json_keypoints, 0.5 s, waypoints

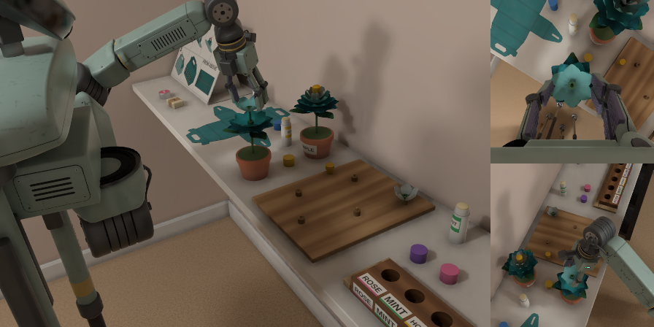R 563 336 219, 21 20 -96, 69 -72 0, 65. Camera 316 -689 633, 19 85 -49, 96 -26 -9
{"arm": {"points": [537.8, 311.7, 333.4, 533.9, 366.3, 218.5, 592.6, 305.2, 218.7]}}

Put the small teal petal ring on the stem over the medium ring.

{"arm": {"points": [537.9, 311.1, 307.3, 534.8, 364.9, 192.4, 592.0, 305.4, 192.6]}}
